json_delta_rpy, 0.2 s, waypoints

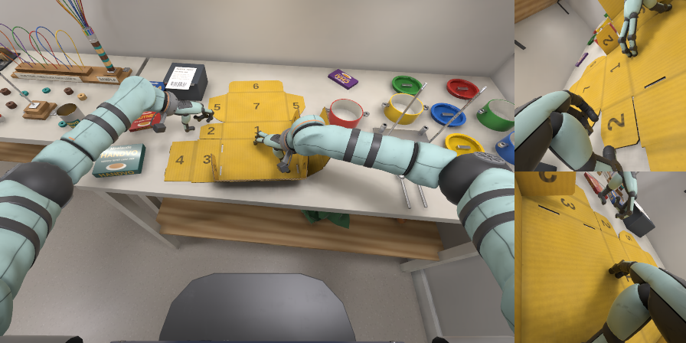R 512 -41 -2, 1 0 -100, 75 66 1, 81, tips 13 -30 91, 17 107 92, 3 110 90. L 615 177 25, 7 -13 -99, -49 86 -14, 25, tips 13 -13 90, 13 -65 92, 5 -37 63. Base. Head 0 52. Camera 120 1 550, 53 0 -85, 0 -100 0

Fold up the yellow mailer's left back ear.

{"right": {"position": {"x": -0.3, "y": -2.1, "z": -11.9}, "rotation": {"roll": -0.8, "pitch": 0.9, "yaw": -0.1}, "thumb": {"thumb_x": 0.6, "thumb_y": 12.6, "thumb_z": 8.4}, "index": {"index_x": 0.0, "index_y": -7.2, "index_z": 4.5}, "middle": {"middle_x": 0.0, "middle_y": -4.2, "middle_z": 2.9}}, "left": {"position": {"x": 1.4, "y": 0.0, "z": -1.7}, "rotation": {"roll": 0.1, "pitch": 0.0, "yaw": 0.0}, "thumb": {"thumb_x": 0.0, "thumb_y": 0.7, "thumb_z": 0.0}, "index": {"index_x": 0.0, "index_y": -0.7, "index_z": 0.1}, "middle": {"middle_x": 0.0, "middle_y": 0.0, "middle_z": -0.7}}, "base": {"forward": 0.1, "left": 0.1, "turn_left": 0.0}}
